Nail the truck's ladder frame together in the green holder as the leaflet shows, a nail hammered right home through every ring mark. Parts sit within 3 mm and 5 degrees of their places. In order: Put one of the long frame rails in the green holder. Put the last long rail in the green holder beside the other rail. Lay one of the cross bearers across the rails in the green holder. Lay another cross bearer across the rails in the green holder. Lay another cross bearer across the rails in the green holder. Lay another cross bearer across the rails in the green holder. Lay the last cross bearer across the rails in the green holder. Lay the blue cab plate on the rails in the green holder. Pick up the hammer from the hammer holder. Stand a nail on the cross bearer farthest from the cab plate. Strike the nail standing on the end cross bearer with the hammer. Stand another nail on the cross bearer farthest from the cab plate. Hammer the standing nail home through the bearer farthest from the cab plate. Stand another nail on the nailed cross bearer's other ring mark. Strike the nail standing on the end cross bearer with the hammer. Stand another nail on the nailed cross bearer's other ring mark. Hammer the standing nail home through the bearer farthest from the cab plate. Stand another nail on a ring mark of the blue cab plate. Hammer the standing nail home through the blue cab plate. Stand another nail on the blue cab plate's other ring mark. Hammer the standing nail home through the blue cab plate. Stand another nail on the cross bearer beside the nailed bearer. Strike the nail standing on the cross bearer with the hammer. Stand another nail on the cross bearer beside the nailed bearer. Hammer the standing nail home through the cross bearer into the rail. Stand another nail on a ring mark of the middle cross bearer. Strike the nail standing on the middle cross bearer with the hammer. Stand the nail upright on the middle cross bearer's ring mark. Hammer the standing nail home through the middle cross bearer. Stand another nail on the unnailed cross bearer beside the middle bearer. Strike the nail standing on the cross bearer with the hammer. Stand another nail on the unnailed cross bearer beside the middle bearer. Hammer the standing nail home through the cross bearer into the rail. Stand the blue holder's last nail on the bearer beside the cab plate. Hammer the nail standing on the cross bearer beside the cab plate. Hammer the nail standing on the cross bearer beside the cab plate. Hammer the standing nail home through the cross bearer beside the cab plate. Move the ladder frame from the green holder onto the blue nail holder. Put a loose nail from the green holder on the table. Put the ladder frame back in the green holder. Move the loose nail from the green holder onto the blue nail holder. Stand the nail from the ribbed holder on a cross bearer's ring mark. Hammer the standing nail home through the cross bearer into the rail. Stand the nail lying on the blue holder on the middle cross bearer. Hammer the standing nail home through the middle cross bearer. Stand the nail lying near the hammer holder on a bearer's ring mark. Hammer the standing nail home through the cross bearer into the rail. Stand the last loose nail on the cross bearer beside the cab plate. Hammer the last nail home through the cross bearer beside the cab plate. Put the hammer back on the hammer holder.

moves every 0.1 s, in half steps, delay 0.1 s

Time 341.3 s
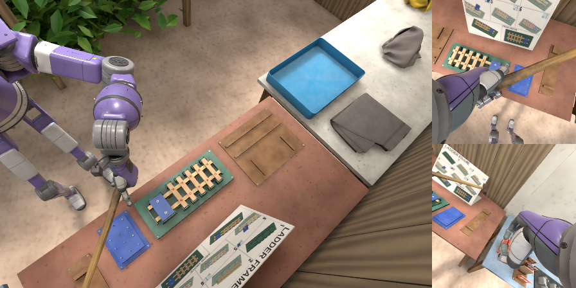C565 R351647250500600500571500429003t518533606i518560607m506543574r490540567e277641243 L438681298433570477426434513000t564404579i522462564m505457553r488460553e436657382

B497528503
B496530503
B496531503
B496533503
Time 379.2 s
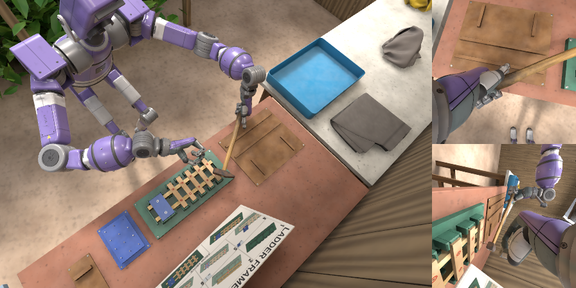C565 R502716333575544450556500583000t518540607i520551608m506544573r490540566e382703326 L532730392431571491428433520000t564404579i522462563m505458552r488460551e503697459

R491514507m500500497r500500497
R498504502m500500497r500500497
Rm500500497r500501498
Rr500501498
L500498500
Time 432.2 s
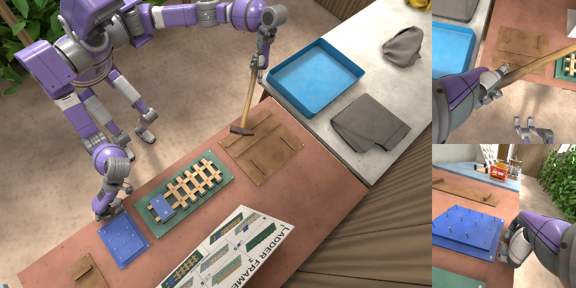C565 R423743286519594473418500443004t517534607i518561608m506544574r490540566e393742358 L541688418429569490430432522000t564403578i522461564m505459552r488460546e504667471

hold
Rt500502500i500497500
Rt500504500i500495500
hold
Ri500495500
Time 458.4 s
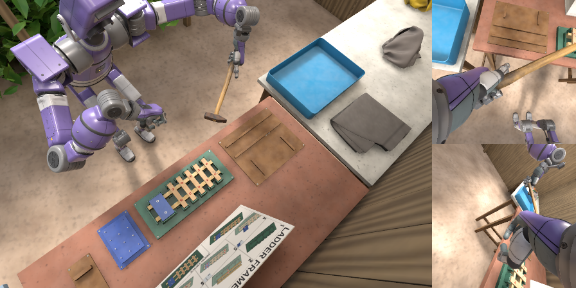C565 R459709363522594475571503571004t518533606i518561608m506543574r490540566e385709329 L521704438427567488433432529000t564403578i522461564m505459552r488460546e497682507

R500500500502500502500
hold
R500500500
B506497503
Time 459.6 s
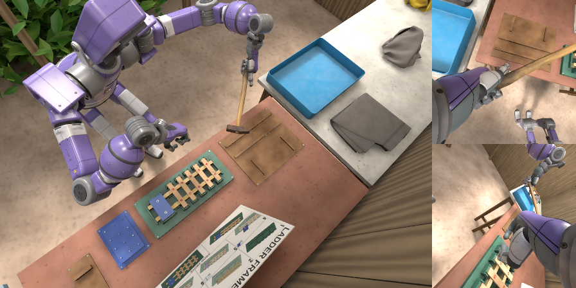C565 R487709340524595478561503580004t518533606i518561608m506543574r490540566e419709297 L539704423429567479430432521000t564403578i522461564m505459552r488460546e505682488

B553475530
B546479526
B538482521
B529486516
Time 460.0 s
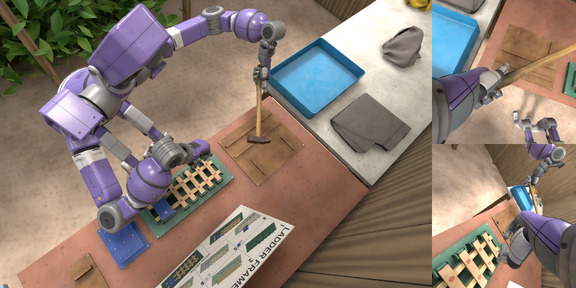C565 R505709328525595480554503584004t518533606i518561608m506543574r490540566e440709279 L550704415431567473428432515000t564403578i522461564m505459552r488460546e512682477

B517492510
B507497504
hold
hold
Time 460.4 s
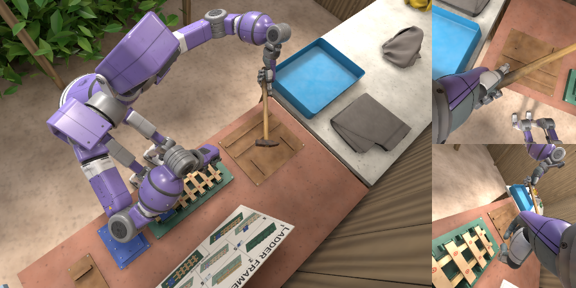C565 R509709326526595481552503585004t518533606i518561608m506543574r490540566e446709276 L553704413431567472428432513000t564403578i522461564m505459552r488460546e513682475

hold
hold
hold
hold
Re491484489
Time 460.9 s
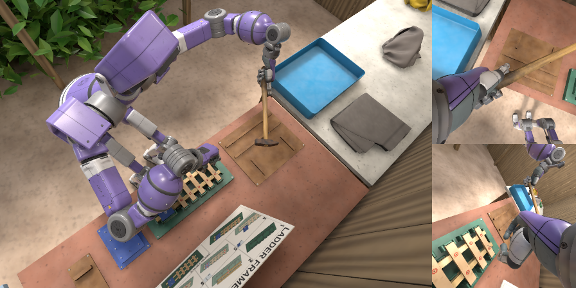C565 R509709326526595481552503585004t518533606i518561608m506543574r490540566e445709276 L552704413431567472428432514000t564403578i522461564m505459552r488460546e513682475

Re479458472
Re472438465
Re469434466
Re471434473
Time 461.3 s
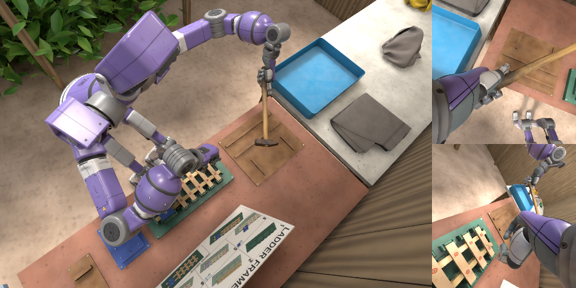C565 R509709326526595480552503585004t518533606i518561608m506543574r490540566e440698269 L552704413431567472428432514000t564403578i522461564m505459552r488460546e513682475

Re474436479
Re476436483
Re477438487
Re479438492
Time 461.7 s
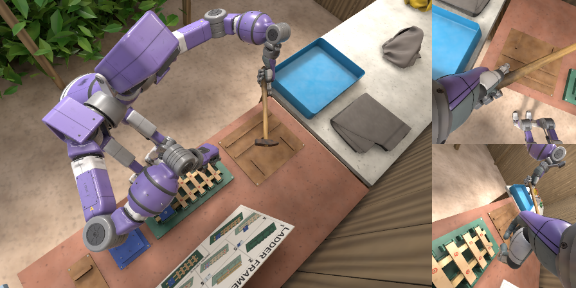C565 R509709326526595480552503585004t518533606i518561608m506543574r490540566e435684266 L552704413431567472428432514000t564403578i522461564m505459552r488460546e513682475

Re481444494
Re488458499
hold
hold
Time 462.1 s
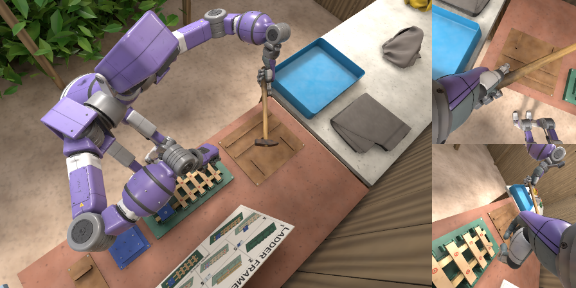C565 R509709326526595481552503585004t518533606i518561608m506543574r490540566e433675265 L552704413431567472428432514000t564403578i522461564m505459552r488460546e513682475

hold
R506508499505498507500
R512518499511498513500
R520530498514498520500
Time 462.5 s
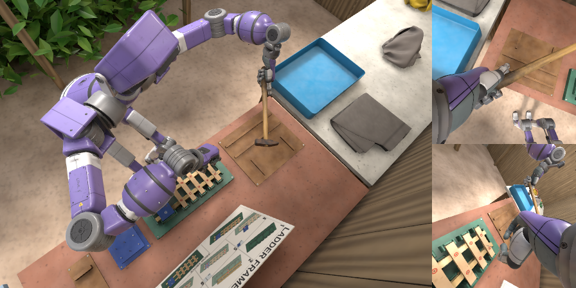C565 R510710326523596483552503586004t518533606i518561608m506543574r490540566e434677265 L552704413431567472428432514000t564403578i522461564m505459552r488460546e513682475

R524534499515496524500
R525536497517496526500
R525538497517496526500
R525538497517496526500
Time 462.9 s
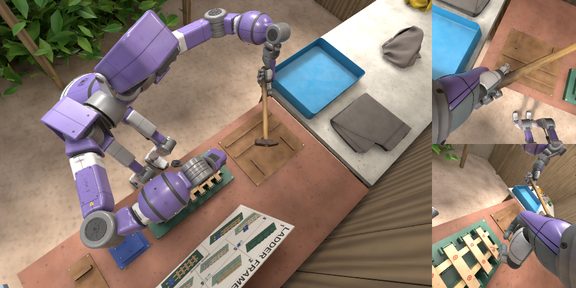C565 R514718326505600496549501587004t518533606i518561608m506543574r490540566e442682268 L552704413431567472428432514000t564403578i522461564m505459552r488460546e513682475

R522532498515496524500
R516524500512498517500
R512518499509498511500
hold
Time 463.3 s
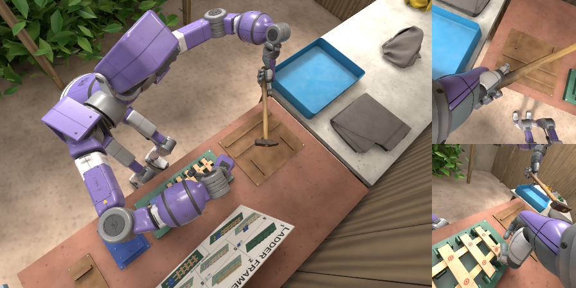C565 R518724326489599506547500588004t518533606i518561608m506543574r490540566e448686272 L552704413431567472428432514000t564403578i522461564m505459552r488460546e513682475

R500502500500500502500
hold
R500500500
R500502500
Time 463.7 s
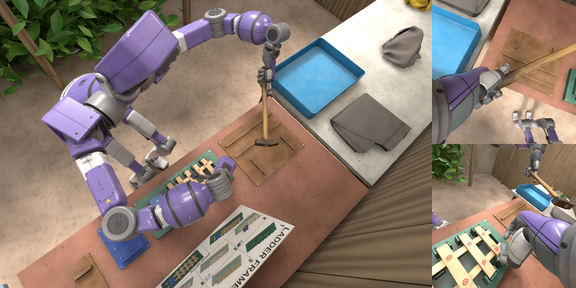C565 R518725326487599507546500589004t518533606i518561608m506543574r490540566e449686272 L552704413431567472428432514000t564403578i522461564m505459552r488460546e513682475

R494512501
R488524503
R488526503e490506495
R494524501500498500500
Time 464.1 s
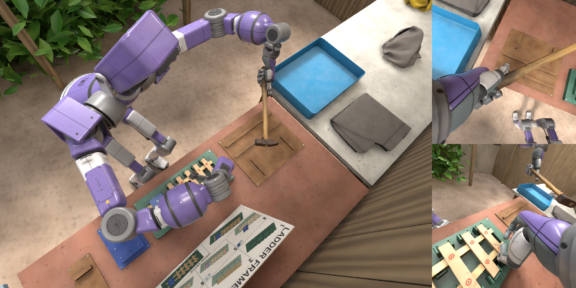C565 R517729327487599507547500588004t518533606i518561608m506543574r490540566e447688271 L552704413431567472428432514000t564403578i522461564m505459552r488460546e513682475

R498520502
R500518502
R500510500
hold
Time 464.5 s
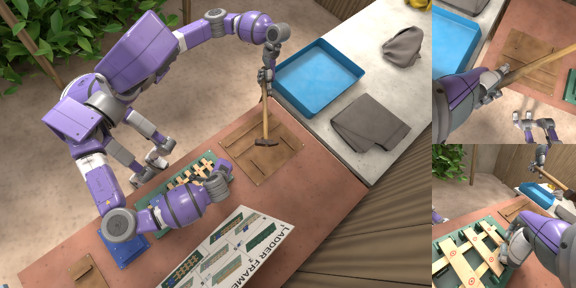C565 R516733327487599507546500589004t518533606i518561608m506543574r490540566e447689271 L552704413431567472428432514000t564403578i522461564m505459552r488460546e513682475

hold
hold
hold
R498502500
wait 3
R500502500
hold
hold
R500498502
R498494502498502498500t500499501
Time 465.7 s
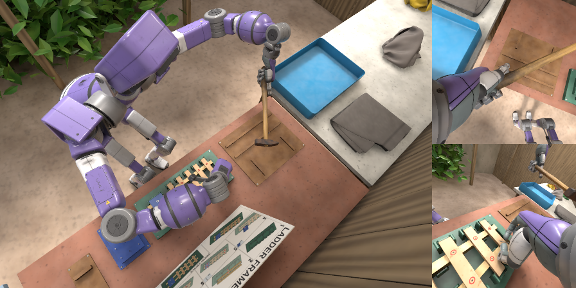C565 R516733327487599507546500589003t517534606i518561608m506543574r490540566e447690271 L552704413431567472428432514000t564403578i522461564m505459552r488460546e513682475

hold
R496498498500500500500
R496502498
R498506498
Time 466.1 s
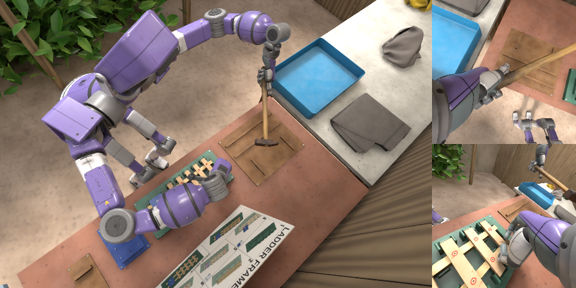C565 R516732327488599506546500589004t517533607i518561608m506543574r490540566e446689271 L552704413431567472428432514000t564403578i522461564m505459552r488460546e513682475

hold
R500502500
hold
Rt500501500
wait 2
Ri500500499
hold
R500502500
Rt500499500
hold
Ri500500501
hold
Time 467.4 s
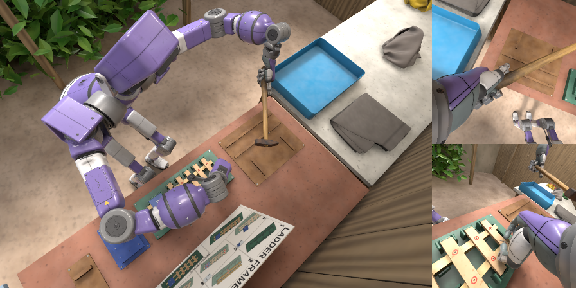C565 R516733327488599506546500589003t518534606i518561608m506543574r490540566e446690271 L552704413431567472428432514000t564403578i522461564m505459552r488460546e513682475

hold
Rt500504501i500495500
hold
Ri500495500
Rt500502500i501495500
Ri501495500
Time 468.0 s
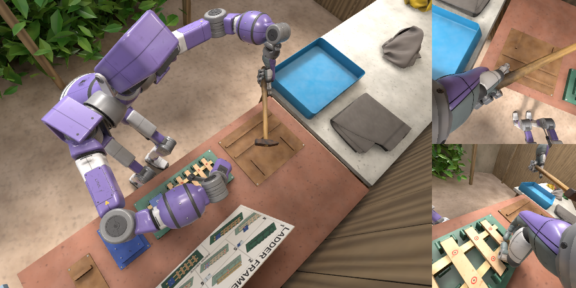C565 R516733327488599506546500589000t518537606i519556608m506543574r490540566e446690271 L552704413431567472428432514000t564403578i522461564m505459552r488460546e513682475

Rt500501500i501495500
Rt500502500i500497500
Rt500503500
Rt500504500
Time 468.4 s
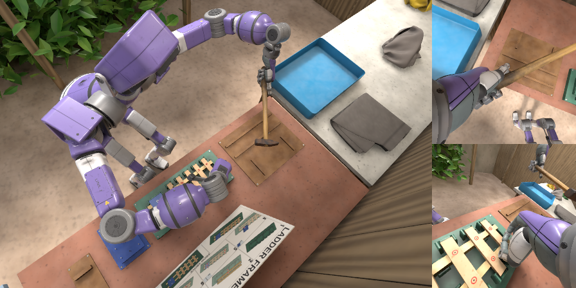C565 R516733327488599506546500589000t518539606i519551608m506543574r490540566e446690271 L552704413431567472428432514000t564403578i522461564m505459552r488460546e513682475

Rt500504500
Rt500501499i500497499r500500499
Rt500503498i501495498m500500497r500500497
R500500500i501495497
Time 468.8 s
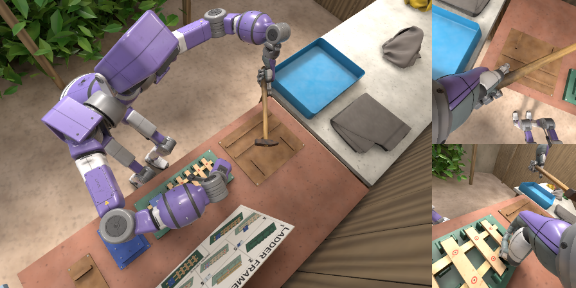C565 R516733327488599506546500589000t518540606i519552608m506543574r490540566e446690271 L552704413431567472428432514000t564403578i522461564m505459552r488460546e513682475

Rm500500497r500500497
R500502500m500500497r500500497
Rt501503498i501496498m500500497r500500497
Ri501497499m500500497r500500497
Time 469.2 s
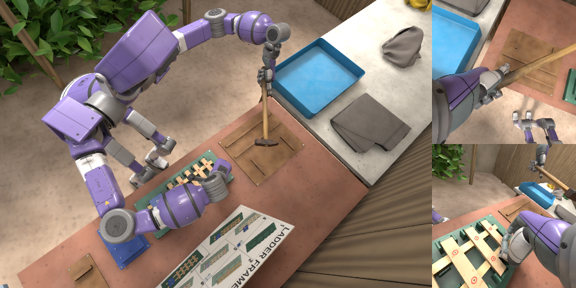C565 R516733327488599506546500589000t517540606i519551608m506544570r490540562e446690271 L552704413431567472428432514000t564403578i522461564m505459552r488460546e513682475

R500500500t500502499m500500497r500501498
Rm500500499
Rr500501500
hold
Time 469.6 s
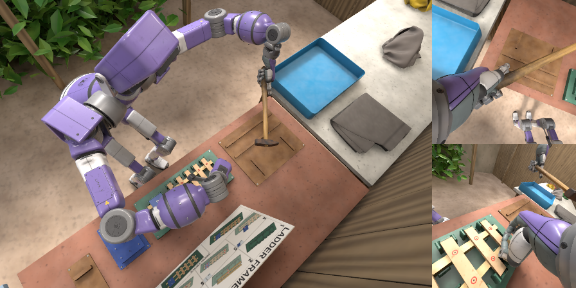C565 R516733326488599506546500589000t518539606i520551608m506544567r490541559e446690271 L552704413431567472428432514000t564403578i522461564m505459552r488460546e513682475

hold
R500494500
R500486500
R500482500r500500501
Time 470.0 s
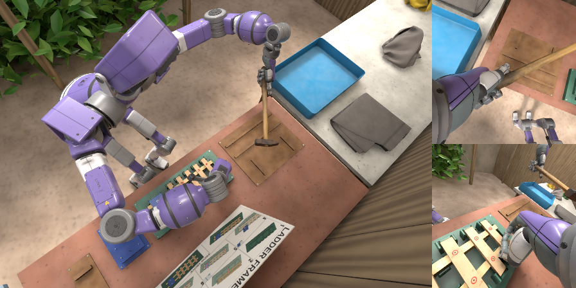C565 R516732326488599506546500589000t517539606i520551608m506544567r490542560e446689271 L552704413431567472428432514000t564403578i522461564m505459552r488460546e513682475

R500482500m500500501
R500478500
R498476500
R498486500
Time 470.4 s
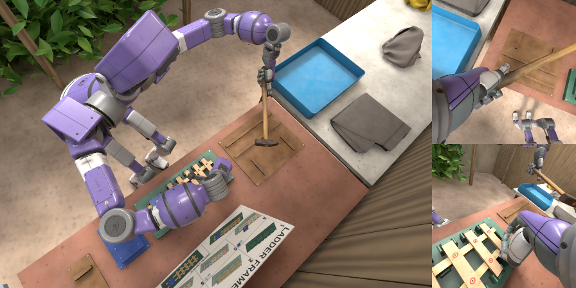C565 R516727326488599506546500589000t517539606i520551608m506544568r490542560e446687271 L552704413431567472428432514000t564403578i522461564m505459552r488460546e513682475

R500496500
hold
hold
R506504485
R512508467
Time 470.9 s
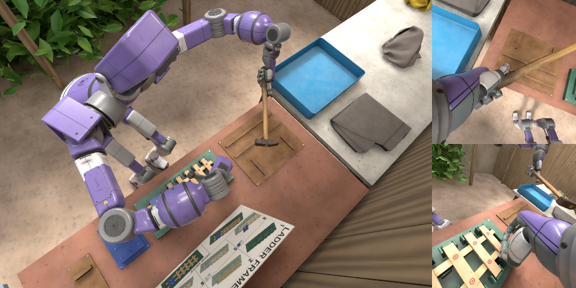C565 R516726326488599506546500589000t517539606i520551608m506544568r490542560e446687271 L552704413431567472428432514000t564403578i522461564m505459552r488460546e513682475

R514510463
R511508471
R506504485
hold
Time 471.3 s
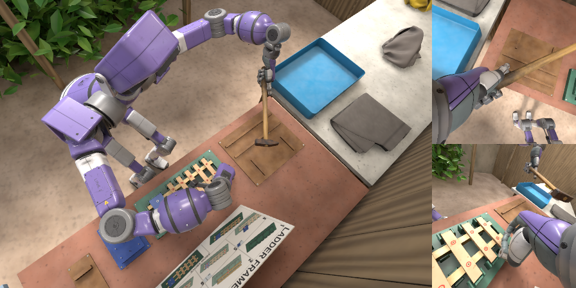C565 R518728319488599506546500589000t517539606i520551608m506544568r490542560e446688271 L552704413431567472428432514000t564403578i522461564m505459552r488460546e513682475

hold
hold
R498484504503500506500
R493468509507500513500
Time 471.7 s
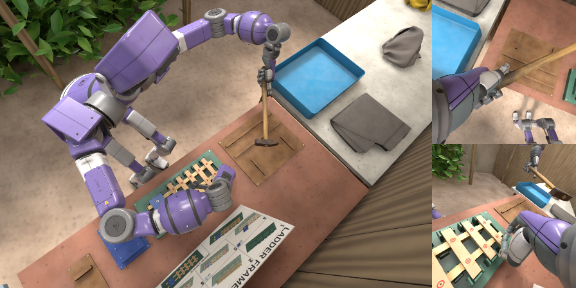C565 R518727319486599507546500589000t517539606i520551608m506544568r490542560e447688271 L552704413431567472428432514000t564403578i522461564m505459552r488460546e513682475

R493456513508500517500e515478508
R491452513510500519500e521476510
R493460511508500517500e517484510
R495472510507500513500e511490507
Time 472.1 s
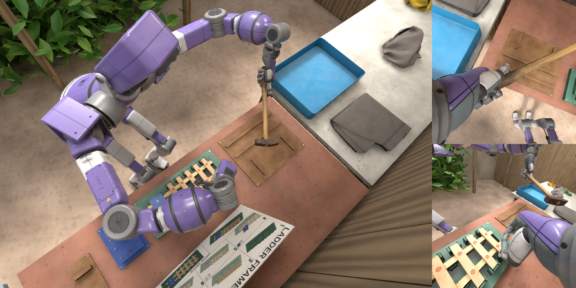C565 R516718322474596513546500589000t517539606i520551608m506544568r490542560e451684273 L552704413431567472428432514000t564403578i522461564m505459552r488460546e513681475

R498486504
R498496502
hold
hold
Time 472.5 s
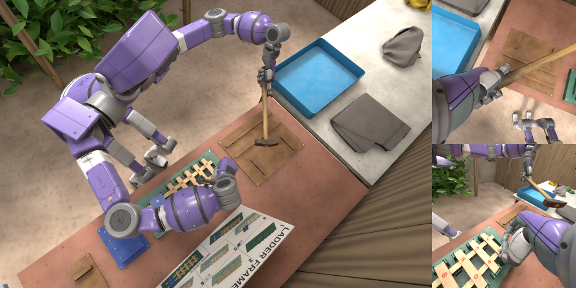C565 R515716323471594515546500589000t517539606i520550608m506544568r490542560e451683274 L552704413431567472428432514000t564403578i522461564m505459552r488460546e513682475

hold
B494503496
B484509490
B473515484
B462521478
